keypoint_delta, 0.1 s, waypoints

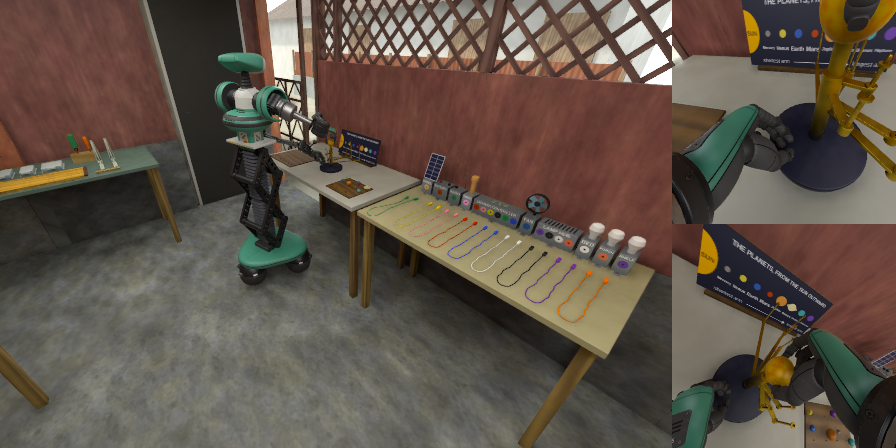R -45 648 2204, 0 100 2, 91 0 41, 26, tips 12 18 124, 16 74 125, 6 44 65, -10 40 58, -22 41 53. L -109 818 2217, 49 85 -20, -37 0 -93, 6, tips 15 -36 124, 24 -57 125, 6 -58 125, -10 -41 66, -22 -39 60. Base. Camera 1659, -1 53 85, 100 1 0

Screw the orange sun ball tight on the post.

R502501502519501496480501500t506516497i501486497m500500499r500501499l501500500 L500511501494503493500503509t501500501i500500501m501484506r500500500l500500500 B500500499
